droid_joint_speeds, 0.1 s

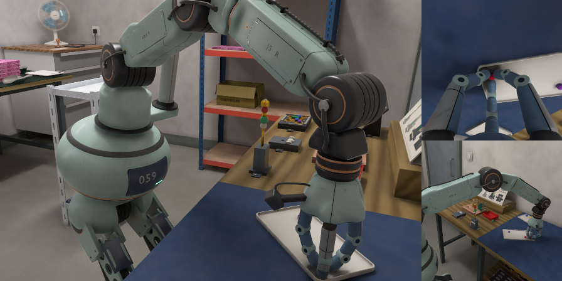R joints 14 51 56 3 63 -125, 613 -156 820, 0 1 -100, -34 94 1, 10, tips 0 -12 147, 11 6 147, -12 7 148. Torso joints 199. Base. Camera 773 -633 1172, -60 73 -32, 77 64 2

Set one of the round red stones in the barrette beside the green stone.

[0.00, -0.06, 0.01, 0.00, 0.05, 0.00, 1.00, 0.000, 0.000, 0.000, 0.000, 0.000, 0.000, 0.000, 0.000, 0.000, 0.000, 0.000, 0.000, 0.00]
